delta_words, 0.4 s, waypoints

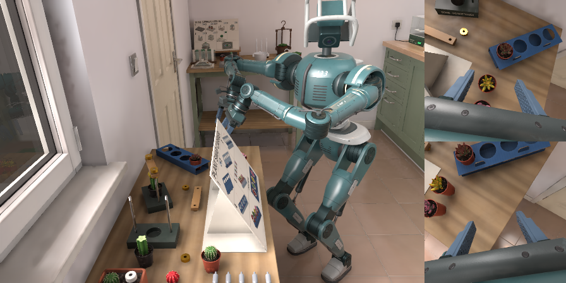R 17 584 1479, -37 88 -31, -65 0 76, 75. L 7 555 1280, -57 82 -7, -13 -1 99, 75. Base. Camera 1475, -2 41 91, 100 6 0

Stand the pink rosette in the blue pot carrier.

R right 13 down 5 near 28 tipaway 0 L right 82 up 30 near 38 tipnear 1 cw 3 tipright 2
